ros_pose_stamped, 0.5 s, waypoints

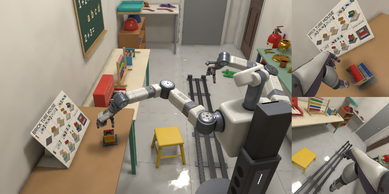R 564 -25 233, 0 0 -100, 100 0 0, 96, tips 15 -12 123, 21 106 124, 4 106 125, -13 107 122, -28 104 102. L 281 761 151, 0 2 -100, -10 -100 -2, 49, tips 15 -4 125, 15 -92 126, 6 -43 71, -10 -39 63, -21 -39 57. Base. Camera -811 693 1076, 82 -14 -56, -18 -98 -2
right_pose: {position: {x: 0.5636, y: -0.0253, z: 0.2334}, orientation: {x: 0.707, y: 0.707, z: 0.000, w: 0.000}}
right_gripper: {position: 0.0960}
right_thumb: {thumb_x: 0.0149, thumb_y: -0.0120, thumb_z: 0.1231}
right_index: {index_x: 0.0211, index_y: 0.1056, index_z: 0.1242}
right_middle: {middle_x: 0.0039, middle_y: 0.1063, middle_z: 0.1253}
right_ring: {ring_x: -0.0125, ring_y: 0.1067, ring_z: 0.1216}
right_little: {little_x: -0.0281, little_y: 0.1044, little_z: 0.1022}
left_pose: {position: {x: 0.2810, y: 0.7610, z: 0.1515}, orientation: {x: -0.999, y: 0.048, z: 0.002, w: 0.009}}
left_gripper: {position: 0.0485}
left_thumb: {thumb_x: 0.0150, thumb_y: -0.0037, thumb_z: 0.1251}
left_index: {index_x: 0.0150, index_y: -0.0916, index_z: 0.1257}
left_middle: {middle_x: 0.0061, middle_y: -0.0429, middle_z: 0.0710}
left_ring: {ring_x: -0.0099, ring_y: -0.0392, ring_z: 0.0628}
left_little: {little_x: -0.0215, little_y: -0.0392, little_z: 0.0574}
base: {forward: 0.0000, left: 0.0000, turn_left: 0.000}

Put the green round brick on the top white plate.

right_pose: {position: {x: 0.5636, y: -0.0257, z: 0.2341}, orientation: {x: 0.707, y: 0.707, z: 0.000, w: 0.000}}
left_pose: {position: {x: 0.2537, y: 0.6659, z: 0.1884}, orientation: {x: -0.999, y: 0.047, z: 0.000, w: 0.005}}
left_gripper: {position: 0.0541}
left_thumb: {thumb_x: 0.0151, thumb_y: 0.0001, thumb_z: 0.1248}
left_index: {index_x: 0.0152, index_y: -0.0945, index_z: 0.1254}
left_middle: {middle_x: 0.0061, middle_y: -0.0433, middle_z: 0.0741}
left_ring: {ring_x: -0.0100, ring_y: -0.0392, ring_z: 0.0644}
left_little: {little_x: -0.0209, little_y: -0.0393, little_z: 0.0590}
base: {forward: -0.0007, left: 0.0002, turn_left: 0.000}
